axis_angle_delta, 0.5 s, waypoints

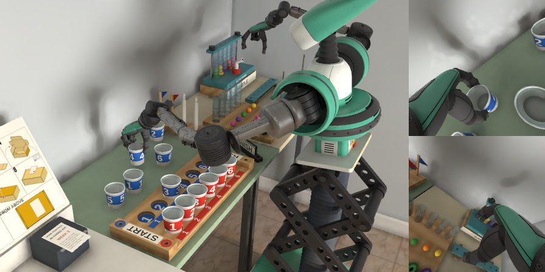R 491 -422 309, 6 0 -100, 100 0 6, 82, tips 15 -1 124, 24 95 125, 6 95 126, -10 41 66, -22 39 60. L 634 277 97, 2 1 -100, -100 0 -2, 50, tips 15 -12 125, 24 -76 126, 7 -77 126, -10 -42 56, -22 -42 51. Base. Camera -322 1481 998, 42 -76 -49, -87 -50 2

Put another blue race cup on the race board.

right position: 0.0 -0.1 0.0; gripper: 8.2; thumb: 0.0 0.0 0.0; index: 0.0 0.0 0.1; middle: 0.0 0.0 0.0; ring: 0.0 0.0 0.0; little: 0.0 0.0 0.0
left position: -10.5 2.4 2.7; rotation: -0.30 0.94 -0.13 0.5; gripper: 3.3; thumb: 0.0 -1.1 -0.1; index: 0.0 0.7 -0.1; middle: 0.0 0.7 -0.1; ring: 0.0 0.0 0.0; little: 0.1 0.0 0.1
base: 0.0 0.0 0.0
